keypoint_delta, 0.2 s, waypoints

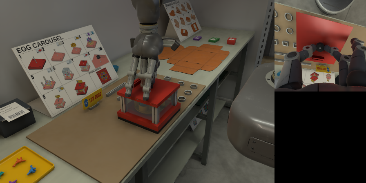R 27 364 735, -1 100 -2, -42 -2 -91, 24, tips 0 -25 176, 30 101 174, 0 22 177, -30 107 171. Base. Camera 1314, -2 48 88, 100 4 0

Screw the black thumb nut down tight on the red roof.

R501499498503500480494500524t500510497i500497501m500486495r500497502
